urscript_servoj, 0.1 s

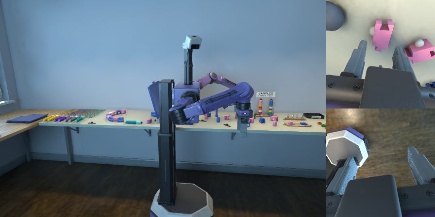R joints 103 102 96 117 43 139 142, 349 -481 250, 0 0 -100, 0 -100 0, 94. L joints 124 54 9 57 -19 -75 -68, 506 621 90, 0 0 -100, -90 -43 0, 49. Torso joints 687. Base. Camera 145 -1616 641, -17 96 -23, 99 17 -3
servoj([1.8035, 1.7873, 1.6823, 2.0354, 0.7480, 2.4324, 2.4716]) # right
rq_move(0) # right
servoj([2.1698, 0.9390, 0.1538, 0.9969, -0.3378, -1.3036, -1.1802]) # left
rq_move(121) # left
set_torso([0.687])
set_base([0.000, 0.000, 0.0000])

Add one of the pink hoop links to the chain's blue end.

servoj([1.8035, 1.7864, 1.6824, 2.0354, 0.7477, 2.4328, 2.4722]) # right
servoj([2.0693, 0.9265, 0.1849, 0.9871, -0.3376, -1.2233, -1.2136]) # left
set_base([0.000, 0.000, 0.0003])
